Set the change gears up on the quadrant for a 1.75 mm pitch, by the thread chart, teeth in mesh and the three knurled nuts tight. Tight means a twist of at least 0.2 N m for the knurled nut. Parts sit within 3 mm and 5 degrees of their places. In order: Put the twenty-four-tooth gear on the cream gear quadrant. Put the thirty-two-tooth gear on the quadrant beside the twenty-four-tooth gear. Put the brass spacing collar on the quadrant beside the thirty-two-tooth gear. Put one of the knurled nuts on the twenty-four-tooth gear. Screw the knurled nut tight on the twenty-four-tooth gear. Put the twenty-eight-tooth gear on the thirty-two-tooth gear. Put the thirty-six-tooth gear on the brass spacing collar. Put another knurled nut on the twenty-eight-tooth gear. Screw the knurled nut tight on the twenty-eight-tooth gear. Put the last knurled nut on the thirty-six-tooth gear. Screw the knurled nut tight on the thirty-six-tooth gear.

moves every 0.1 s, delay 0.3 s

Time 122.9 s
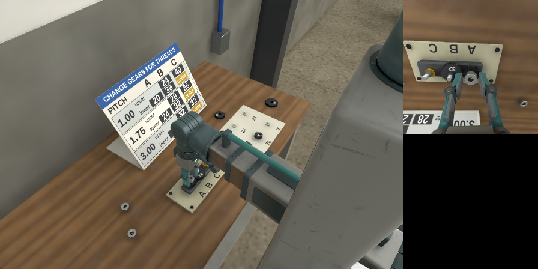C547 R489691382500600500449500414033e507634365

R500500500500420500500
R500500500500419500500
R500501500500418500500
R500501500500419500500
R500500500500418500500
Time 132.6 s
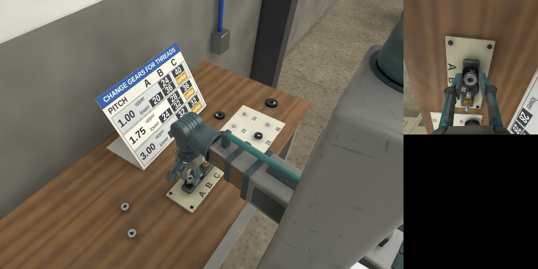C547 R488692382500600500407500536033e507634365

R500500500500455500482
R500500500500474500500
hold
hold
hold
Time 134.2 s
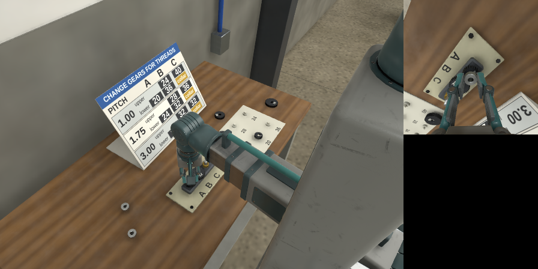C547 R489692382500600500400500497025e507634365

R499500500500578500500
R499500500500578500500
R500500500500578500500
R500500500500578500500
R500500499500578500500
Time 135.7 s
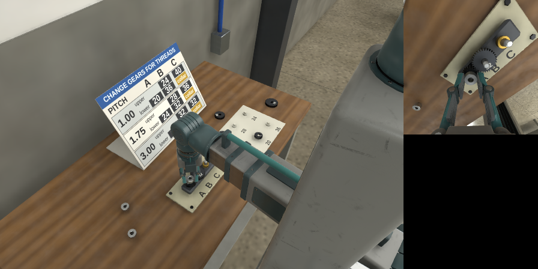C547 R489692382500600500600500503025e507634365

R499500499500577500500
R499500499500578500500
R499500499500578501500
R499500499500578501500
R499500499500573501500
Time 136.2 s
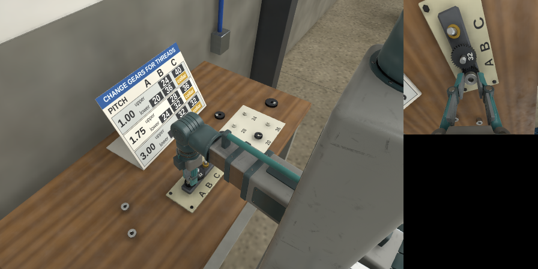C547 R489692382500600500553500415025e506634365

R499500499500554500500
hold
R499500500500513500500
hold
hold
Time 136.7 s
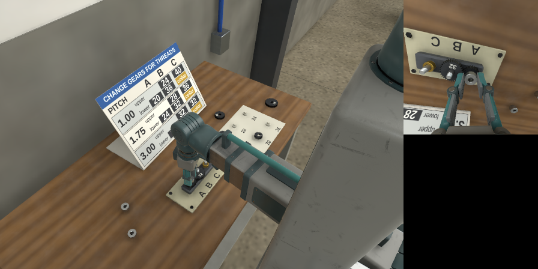C547 R489692382500600500458500409025e507634365

hold
R499500499500500500515
R499500499500500500508
hold
R500500500
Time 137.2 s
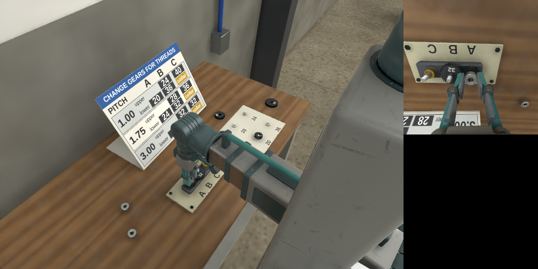C547 R489692382500600500448500415025e507634365

R500500501500495500500
R500500501500475500500
R500500500500451500500
R500500500500432500500
R501500500500423500500
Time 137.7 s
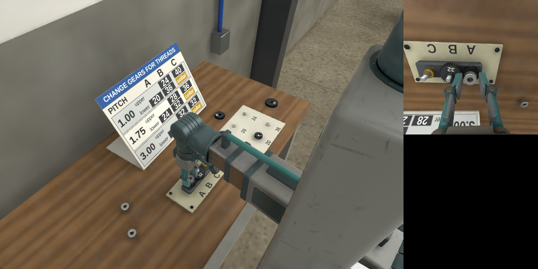C547 R488692382500600500450500414033e506634365

R500500500500420500500
R500500500500419500500
R500500500500419500500
R500500500500419500500
R500500500500419500500
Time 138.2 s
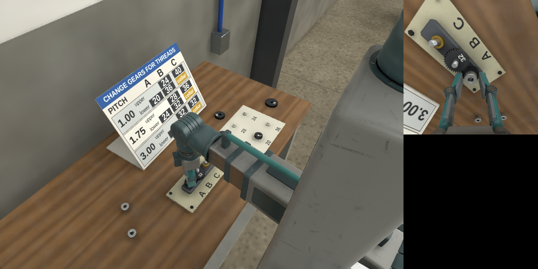C547 R489692382500600500537500407033e507634365

R500500500500418500500
R500500500500418500500
R500500500500418500500
R500500500500419500500
R500500500500419500500
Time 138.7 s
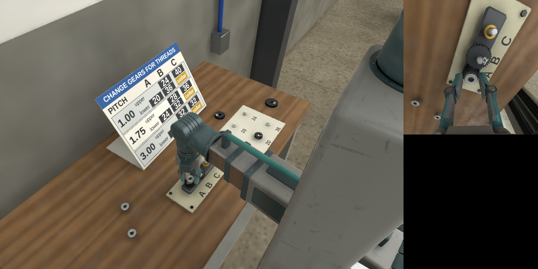C547 R488692382500600500600500491033e507634365

R500500500500419500500
R500500500500418500500
R500500500501418500500
R500500500501418500500
R500500500501418500500
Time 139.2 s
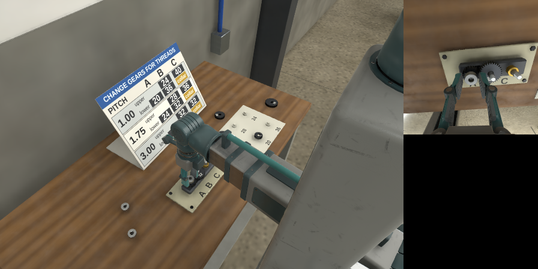C547 R488692382500600500554500584033e507634365

R500500500500418500500
R500500500500419500500
R500500500500419500500
R500500500500419500500
R500500500500418500500
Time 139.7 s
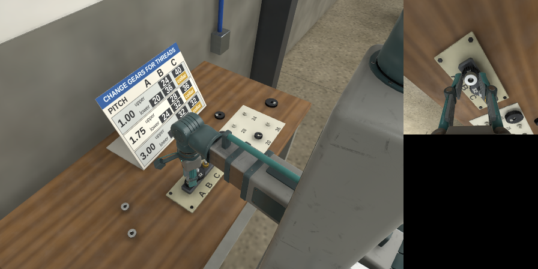C547 R488692382500600500448500586033e507634365

R500500500500418500500
R500500500501421500500
R500500500501436500500
R500500500500455500482
R500500500500474500500
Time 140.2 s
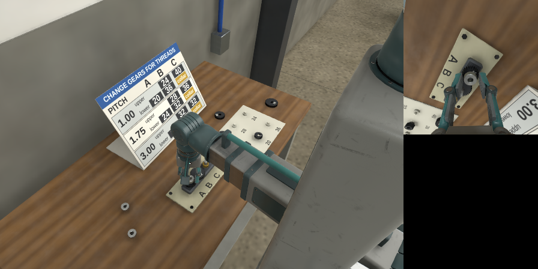C547 R488692382500600500400500504033e507634365

hold
hold
hold
hold
hold
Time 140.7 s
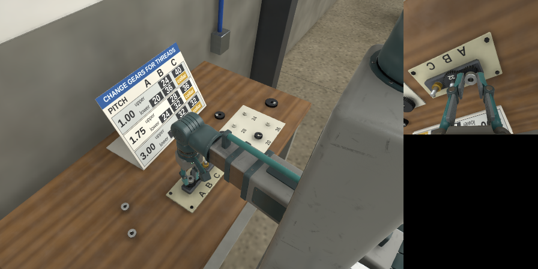C547 R489692382500600500417500445025e507634365

hold
R499500500500522500500
R499500500500543500500
R499500500500562500500
R499500500500569500500
R499500500500572500500
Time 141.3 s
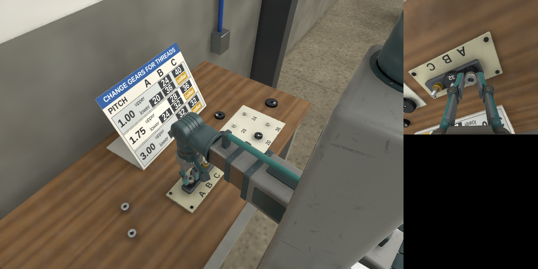C547 R489692382500600500412500452025e507634365

R499500500500573500500
R499500500500573500500
R499500500500573500500
R499500500500573500500
R500500500500573500500
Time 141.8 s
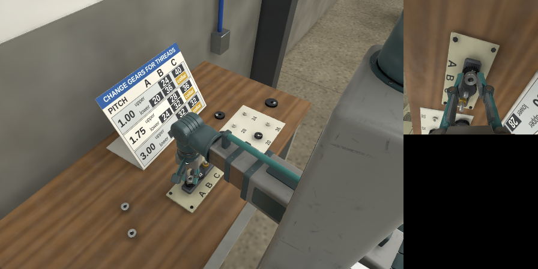C547 R489692382500600500408500540025e507634365

R500500500500573500500
R500500500500572500500
R500500500500572500500
R500500499500572500500
R500500499500572500500
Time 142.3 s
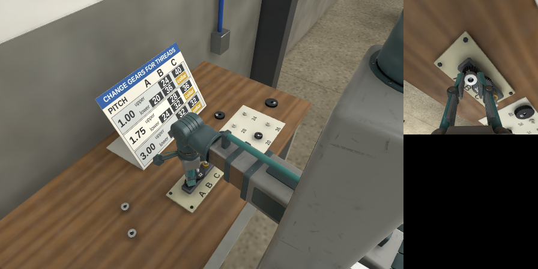C547 R489692382500600500482500598025e507634365

R500500499500572500500
R500500499500572500500
R500500499500568500500
R500500499500550500500
R500500499500529500500
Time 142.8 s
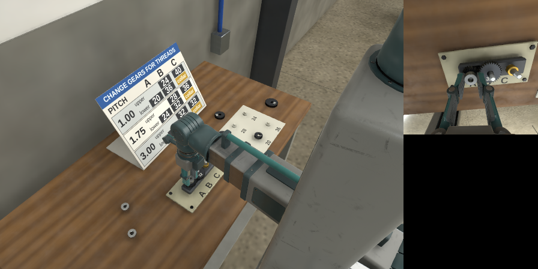C547 R489692382500600500571500570025e506634365

hold
hold
hold
hold
R499500499500524500500
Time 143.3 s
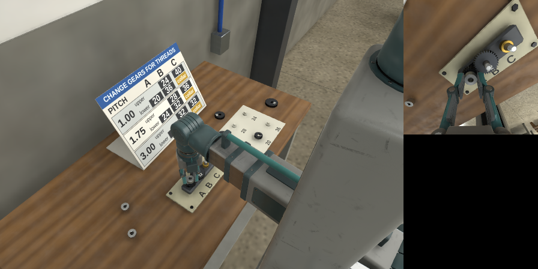C547 R489692382500600500597500525025e507634365

R499500499500547500500
R499500499500567500500
R499500500500570501500
R500500500500554501500
hold
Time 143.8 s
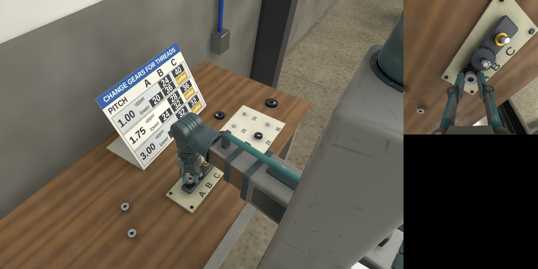C547 R489692382501600500600499497025e506634365

R500500500
hold
hold
hold
R500500500500501500515
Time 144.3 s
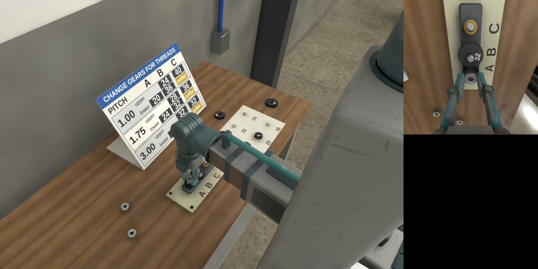C547 R488692382500600500584500445025e507634365

R500500500500501500509
hold
hold
hold
hold
R500494500
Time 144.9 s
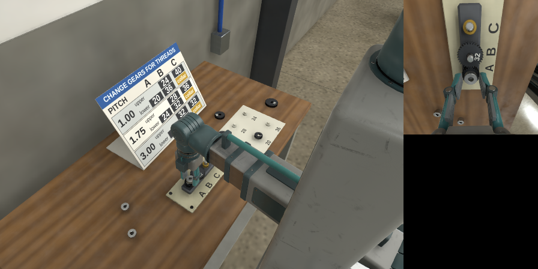C547 R489692382500600500583500444034e507634365

R500487501
R502479506
R505475514500500500528
R510477530
R515482546
R519488558
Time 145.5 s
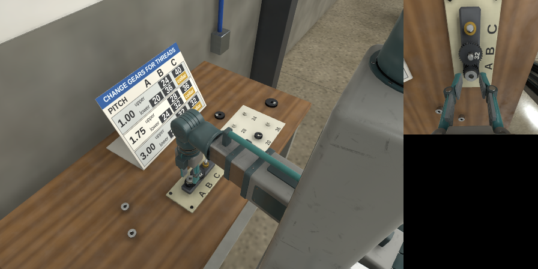C547 R489688383500600500583500444034e507632365

R522494564
R523497567500501499500
R523499568
R523500568
R523500568
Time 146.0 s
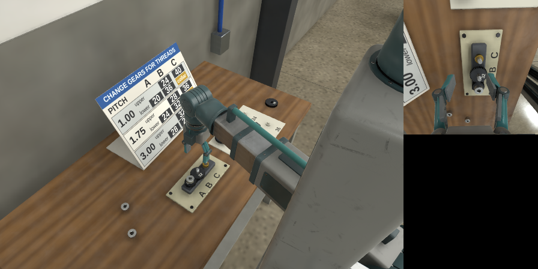C547 R495682402500600500583500444062e510626380

R523500568
R523500568
R523501568501501500500
R523502568
R523504568
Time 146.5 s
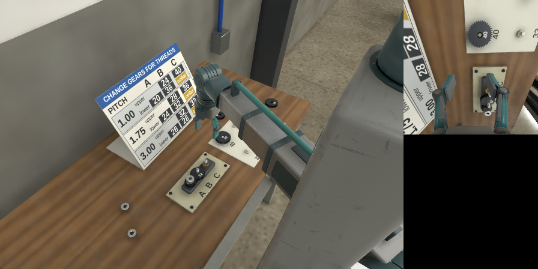C547 R503682428500600499582499443062e515626405

R522507568
R522513565
R520519561
R517525549
R513528536
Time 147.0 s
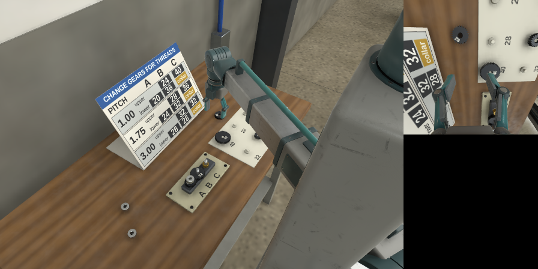C547 R512683455500600500582500443062e521627430

R507526521
R504521511
hold
hold
R500502500
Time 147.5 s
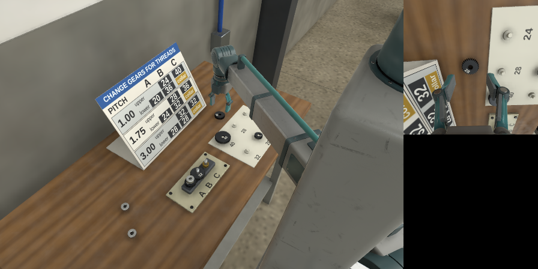C547 R517693472500600500582500443062e526635448

hold
hold
R500507500
R500513499
R500521499
R500523499
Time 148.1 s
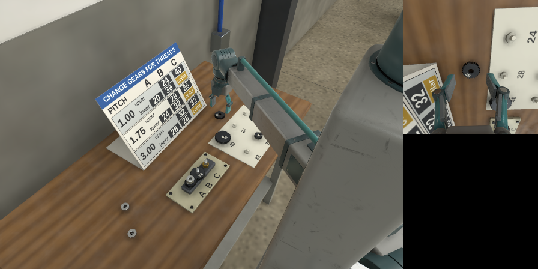C547 R517695472500600500582500443062e526637449

R500521500
R500516500
R500510500
hold
hold
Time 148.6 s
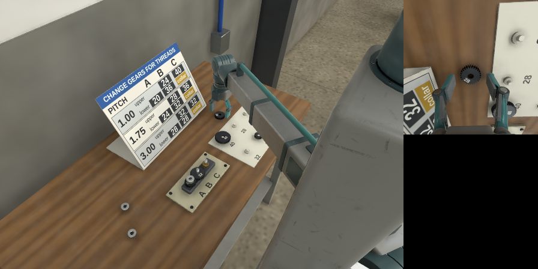C547 R517702472500600500582500443062e526643449

R500500500500500500472
hold
hold
hold
hold
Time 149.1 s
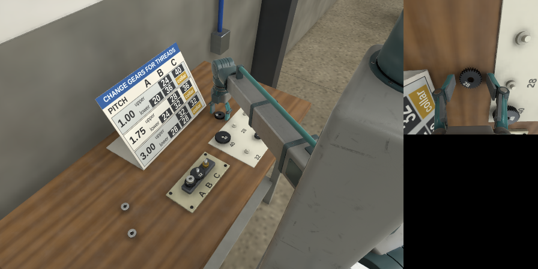C547 R517704472500600500582500443062e526645449

hold
hold
hold
R500493500
R500483499
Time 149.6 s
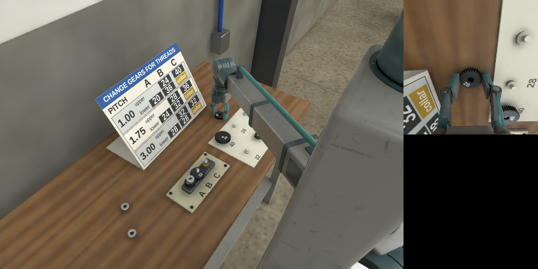C547 R517704472500600500582500443044e526645449

R498468493
R495456482
R490453466
R486457450
R482467438
R480476431
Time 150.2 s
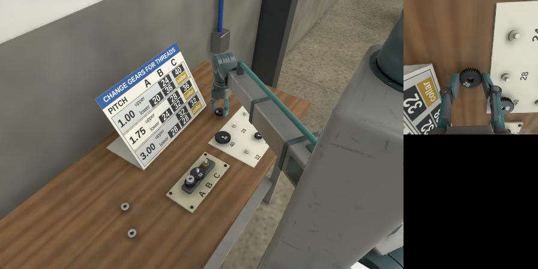C547 R517697470500600500582500443044e526639447

R479484428
R478489426
R478493425
R478496425
R478498425
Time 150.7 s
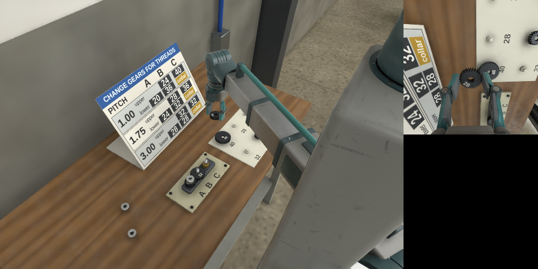C547 R511684448500600500582500443044e521627425

R478499426
R479500426
R479501428
R481503435
R484506445
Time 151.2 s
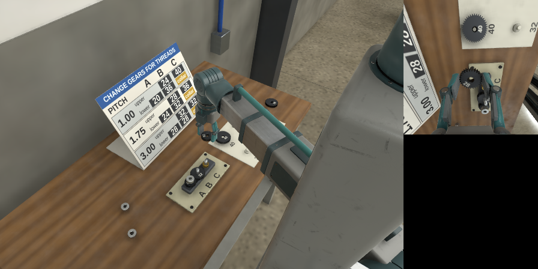C547 R502682418501600500582500443044e516626397

R489509461
R493510476
R497508488
hold
hold
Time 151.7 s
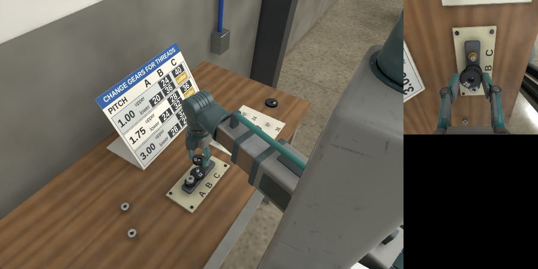C547 R495683394501600501582500443044e512627375

hold
R500500500
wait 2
R500502500
R500503500
R500505500
R500505500
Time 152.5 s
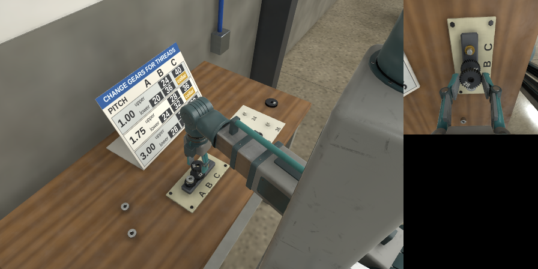C547 R495686391500600500582500443044e511629372

R500506500
R500506500
R500506500
R500506500
R500507500
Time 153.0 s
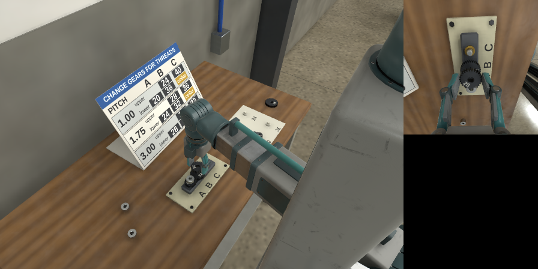C547 R495687391500600500582500443044e511631372

R500507500
R500507500
R500506500
R500506500
R500506500
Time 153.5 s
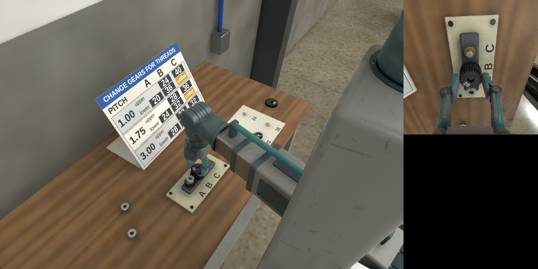C547 R495690391500600500582500443044e511633372

R500506500
R500506500
hold
hold
hold
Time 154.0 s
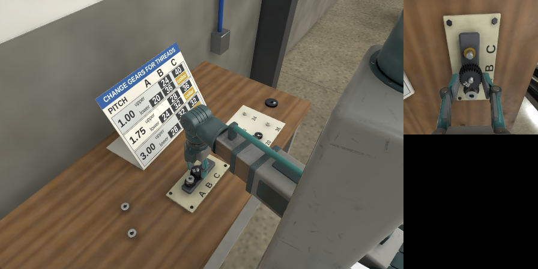C547 R495693391500600500582500443044e511635372

R500502500500500500515
R500502500500500500509
hold
hold
hold
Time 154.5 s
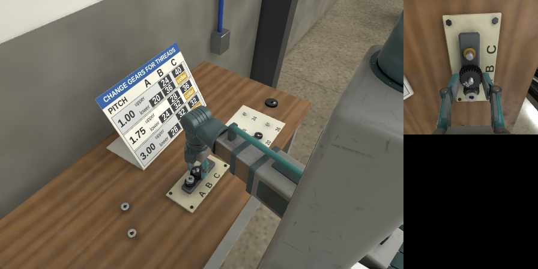C547 R495694391500600500582500443047e511635372

hold
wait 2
R500493500
R500485500
R502477502
R507473507
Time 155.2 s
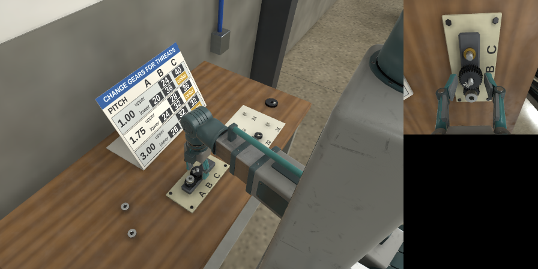C547 R495694391500600500582500443053e511636372

R517474520
R528478534500500500521
R537485546
R543491553
R546496556
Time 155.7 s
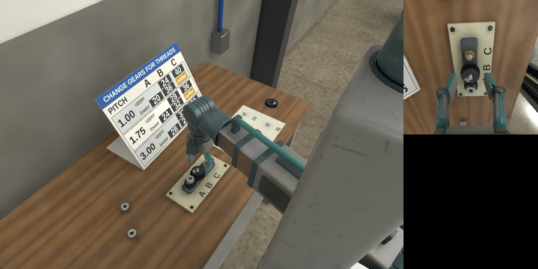C547 R497685394500600500582500443053e513629374

R547498557
R547500557
R547500557
R547500557
R548500557
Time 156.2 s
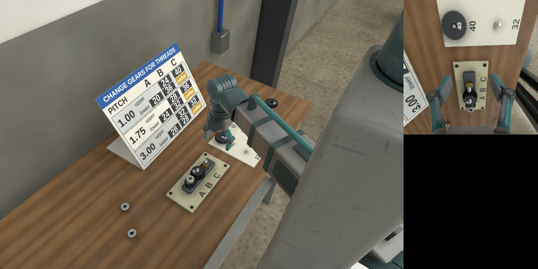C547 R512682412500600500582500443074e525626391

R548500558
R548500558
R547500558
R547500557
R547500557
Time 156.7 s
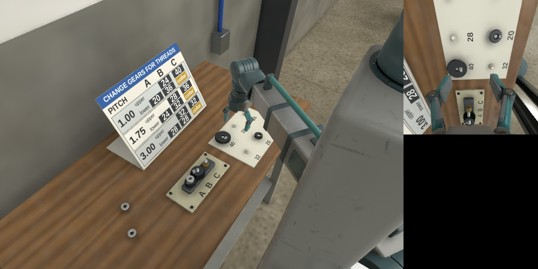C547 R532682437500600500582500443074e539626412

R547500557
R547501557
R547502557
R547504557
R547507557
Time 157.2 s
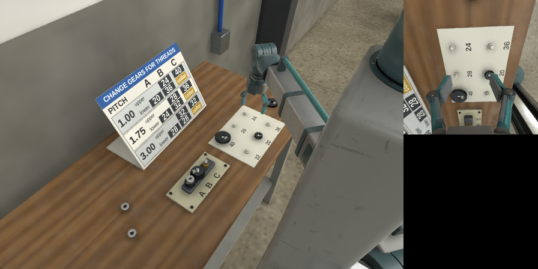C547 R550682460500600500582500443074e554626434

R546514555
R543520551
R535527541
R526530531
R515528518
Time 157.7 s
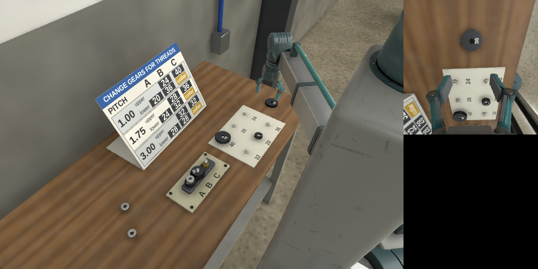C547 R568685482500600500582500443074e569627456

R508522509
R503513504
hold
hold
hold
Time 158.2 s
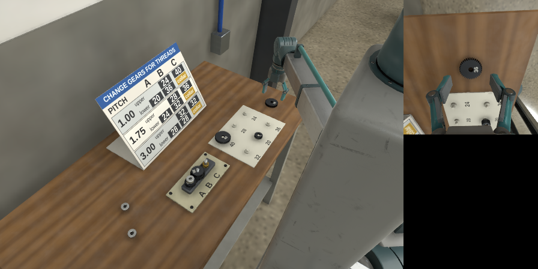C547 R576694492500600500582500443074e577637468

hold
R500506500
R500513500
R500520500
R500523500
R500520500
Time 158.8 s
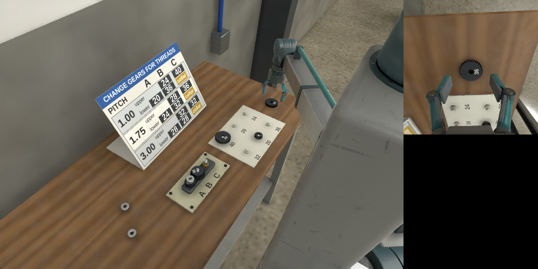C547 R577697493500600500582500443074e577638468

R500516500
hold
hold
hold
R500500500500500500472
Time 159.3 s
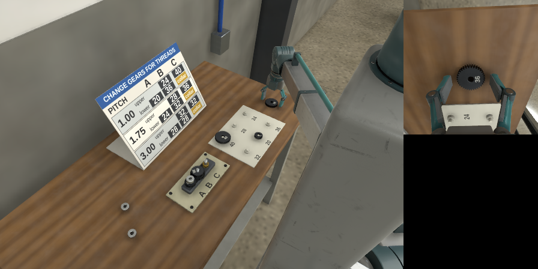C547 R577704493500600500582500443074e577645468

hold
hold
hold
hold
hold
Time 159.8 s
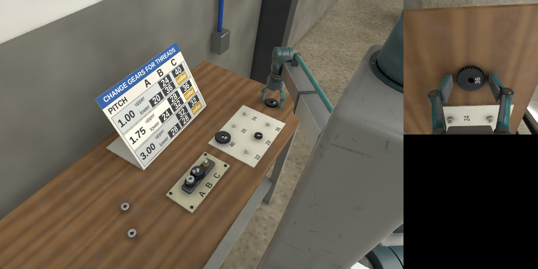C547 R577705493500600500582500443066e577646468

hold
hold
R500493500
R499484499
R495470493
R488459485
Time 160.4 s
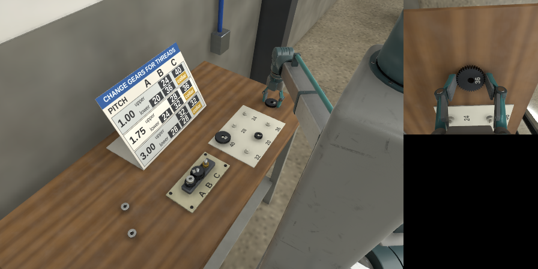C547 R577705493500600500582500443056e577646468

R477457472
R467460460
R459469450
R454476445
R453483443
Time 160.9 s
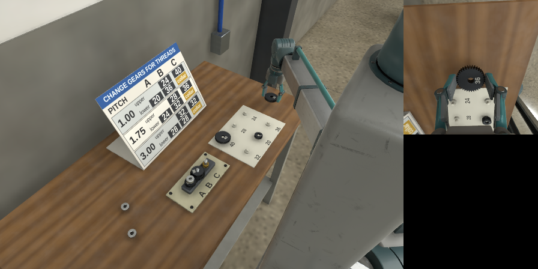C547 R572692488500600500582500443056e575636464

R452487442
R452490442
R452492441
R452495441
R451496441
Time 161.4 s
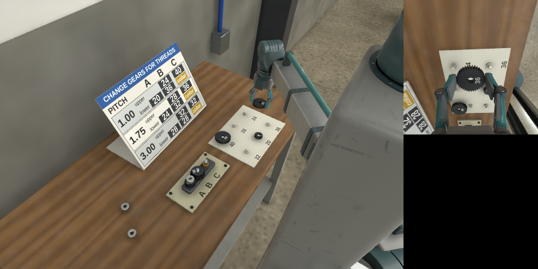C547 R555684466501600500582500443056e560628444

R451498441
R451498442
R451499442
R451499441
R451499441
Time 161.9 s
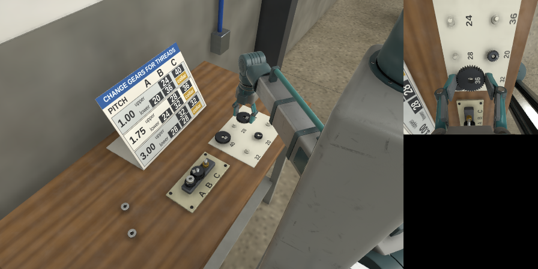C547 R536682443501600500582500443056e545626421

R452500441
R452500442
R454501444
R458503449
R465506457
